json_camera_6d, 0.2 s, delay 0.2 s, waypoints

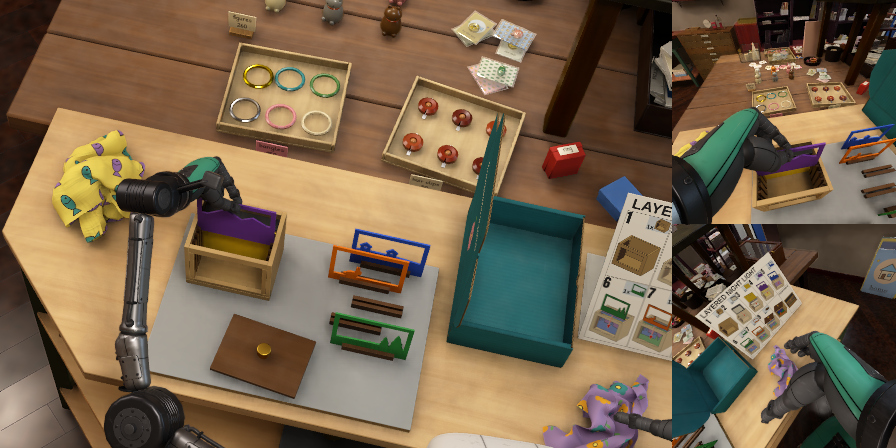R 451 270 1542, -44 -21 87, 89 1 46, 96, tips 15 -12 123, 21 106 124, 4 106 125, -13 107 122, -28 104 102. L -165 -35 1780, 48 49 72, -7 85 -53, 0, tips 15 -39 125, 16 -53 126, 6 -44 67, -10 -42 59, -22 -41 54. Base. Camera 1694, 9 -54 -84
{"right": {"position": [0.451, 0.270, 1.542], "rotation": [0.105, -0.977, -0.184, 0.890, 0.011, 0.455], "gripper": 0.096, "thumb": [0.015, -0.012, 0.123], "index": [0.021, 0.106, 0.124], "middle": [0.004, 0.106, 0.125], "ring": [-0.013, 0.107, 0.122], "little": [-0.028, 0.104, 0.102]}, "left": {"position": [-0.165, -0.035, 1.780], "rotation": [0.873, -0.201, -0.444, -0.073, 0.846, -0.527], "gripper": 0.000, "thumb": [0.015, -0.039, 0.125], "index": [0.016, -0.053, 0.126], "middle": [0.006, -0.044, 0.067], "ring": [-0.010, -0.042, 0.059], "little": [-0.022, -0.041, 0.054]}, "base": [0.000, 0.000, 0.000]}

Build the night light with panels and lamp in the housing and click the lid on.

{"right": {"position": [0.451, 0.270, 1.542], "rotation": [0.105, -0.977, -0.184, 0.890, 0.010, 0.455], "gripper": 0.096, "thumb": [0.015, -0.012, 0.123], "index": [0.021, 0.106, 0.124], "middle": [0.004, 0.106, 0.125], "ring": [-0.013, 0.107, 0.122], "little": [-0.028, 0.104, 0.102]}, "left": {"position": [-0.167, -0.022, 1.801], "rotation": [0.877, -0.196, -0.438, -0.074, 0.847, -0.527], "gripper": 0.000, "thumb": [0.016, -0.046, 0.122], "index": [0.017, -0.046, 0.123], "middle": [0.006, -0.044, 0.068], "ring": [-0.010, -0.042, 0.059], "little": [-0.021, -0.040, 0.054]}, "base": [0.000, 0.000, 0.000]}
